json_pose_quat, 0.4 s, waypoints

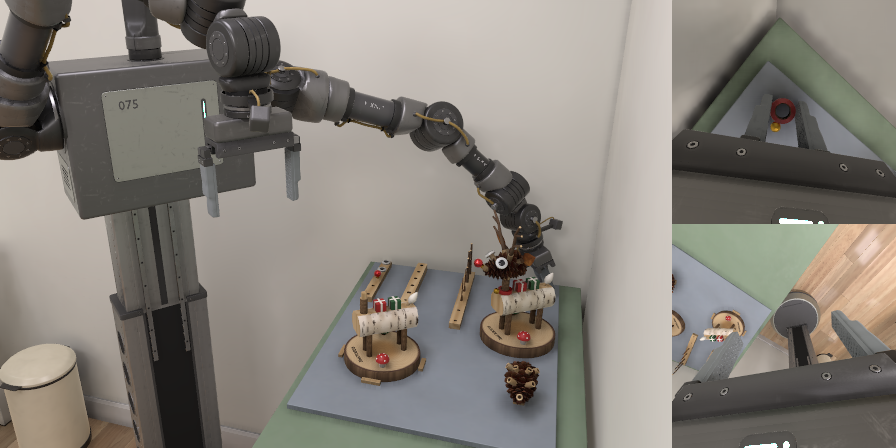R 527 5 1352, 0 0 -100, 0 -100 0, 110. L 338 865 889, 16 39 -91, 93 -37 0, 29. Base. Camera 1314 -322 1662, -80 47 -38, 51 86 -2
{"right": {"position": [0.527, 0.005, 1.352], "rotation": [0.001, 1.000, 0.000, 0.000], "gripper": 0.110}, "left": {"position": [0.338, 0.865, 0.889], "rotation": [0.120, -0.807, -0.550, -0.178], "gripper": 0.029}, "base": [0.000, 0.000, 0.000]}

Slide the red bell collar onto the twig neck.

{"right": {"position": [0.527, 0.004, 1.353]}, "left": {"position": [0.390, 0.790, 1.024], "rotation": [0.119, -0.807, -0.550, -0.179], "gripper": 0.025}}
